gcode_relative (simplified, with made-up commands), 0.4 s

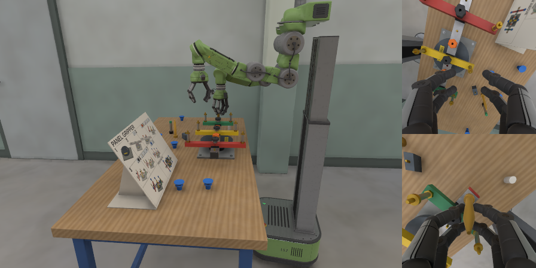R 454 74 165, 1 0 -100, -59 -80 -1, 11, tips 18 -13 147, 18 14 147, -18 6 144, -18 -6 144. L 519 330 302, 0 0 -100, 88 47 0, 48, tips 18 32 147, 18 -32 147, -18 -32 147, -18 32 147. Base. Camera 171 1609 572, 25 -91 -33, -97 -25 -2

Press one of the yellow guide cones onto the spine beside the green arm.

T1 G91 G1 X0.5 Y-0.2 Z9.2 A0.0 B0.0 C0.0 S16.3
T1 M100 (thumb) 0.1 -7.6 1.6
T1 M100 (index) -0.5 10.4 2.2
T1 M100 (middle) 0.0 6.7 1.5
T1 M100 (ring) 0.0 -6.8 1.5
T2 G91 G1 X14.4 Y-37.1 Z-36.5 A-0.3 B0.0 C11.3 S48.2
